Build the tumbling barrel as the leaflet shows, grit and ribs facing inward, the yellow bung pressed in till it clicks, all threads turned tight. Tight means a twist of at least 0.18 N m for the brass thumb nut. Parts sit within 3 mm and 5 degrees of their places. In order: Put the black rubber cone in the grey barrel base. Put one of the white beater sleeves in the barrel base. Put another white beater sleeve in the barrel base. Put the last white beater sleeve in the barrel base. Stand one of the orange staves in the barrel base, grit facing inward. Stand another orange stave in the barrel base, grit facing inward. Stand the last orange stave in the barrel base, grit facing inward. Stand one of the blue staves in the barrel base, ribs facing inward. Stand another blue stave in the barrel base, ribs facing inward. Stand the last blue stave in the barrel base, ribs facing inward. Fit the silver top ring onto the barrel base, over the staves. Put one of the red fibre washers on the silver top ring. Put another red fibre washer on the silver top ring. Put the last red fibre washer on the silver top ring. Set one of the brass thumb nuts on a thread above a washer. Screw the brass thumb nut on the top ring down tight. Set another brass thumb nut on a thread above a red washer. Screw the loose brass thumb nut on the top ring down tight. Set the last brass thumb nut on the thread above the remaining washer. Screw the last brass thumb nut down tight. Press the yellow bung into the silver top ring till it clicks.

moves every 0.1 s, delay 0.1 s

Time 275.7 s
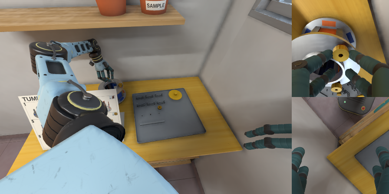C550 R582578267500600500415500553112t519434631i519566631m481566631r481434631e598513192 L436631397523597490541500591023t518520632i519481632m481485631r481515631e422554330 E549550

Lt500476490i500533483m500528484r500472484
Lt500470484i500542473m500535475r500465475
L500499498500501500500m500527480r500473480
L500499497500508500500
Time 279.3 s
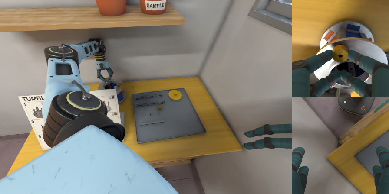C550 R582578267500600500415500553112t519434631i519566631m481566631r481434631e597513192 L433631395505597476598500520018t519517631i519483631m481495627r481505627e428559334 E549550

L498499498500517500500
L498499499500519500500t499473486i501541472
L498499499500520500500i501541472
L498499499500518500500i501541472
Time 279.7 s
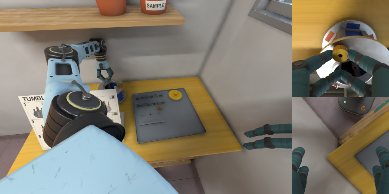C550 R582578267500600500415500553112t519434631i519566631m481566631r481434631e597513192 L432631395501597475600500505018t519517630i519483631m481495627r481505627e428559334 E549550

L499499499499513500500i501542472
Li502542472
L500499498500504500500i502542472
Li502542472
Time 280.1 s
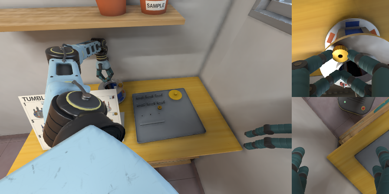C550 R582578267500600500415500553112t519434631i519566631m481566631r481434631e597513192 L432631395498597475600500492018t519517630i519482631m481495627r481505627e429559334 E549550

Lt499473487i502542472
L500499499500500500500i502542472
Li502542472
Li502542472
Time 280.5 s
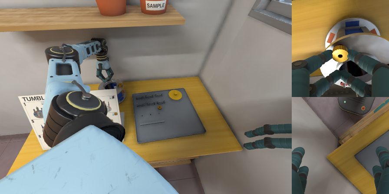C550 R582578267500600500415500553112t519434631i519566631m481566631r481434631e597513192 L432631395498597475600500492018t520517630i519482631m481495627r481505627e429559334 E549550

Li502542472
Li502542472
Lt499486495i501524489m500515492r500485492
Lt500499500i500499500m500501500r500501500
Lt500502500i500498500m500498500r500502500
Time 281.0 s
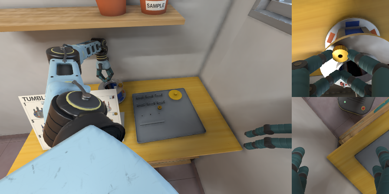C550 R582578267500600500415500553112t519434631i519566631m481566631r481434631e597513192 L432631395498597475600500493020t520517631i519481632m481495627r481506627e429559335 E549550

Lt500504500i500497500m500496500r500504500
hold
L500499498
Lt500499500
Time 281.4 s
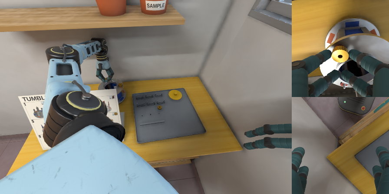C550 R582578267500600500415500553112t519434631i519566631m481566631r481434631e597513192 L432631395498597475600500492027t520521631i519478632m481491628r481510627e429559334 E549550

Lt499499500m500493502r500507502
Li500501500m500491503r500509503
Lt499501500m500491502
hold
Lm500497501r500503501
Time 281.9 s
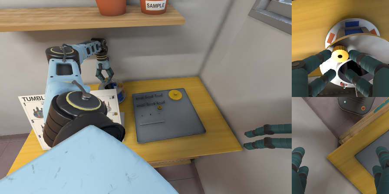C550 R582578267500600500415500553112t519434631i519566631m481566631r481434631e597513192 L432631395498597475600500492026t519521631i519478632m481483630r481517630e429559334 E549550

hold
Lr500501500
hold
L500499498502498500500
L500500497506496500500
L501500496507486500500i500500499
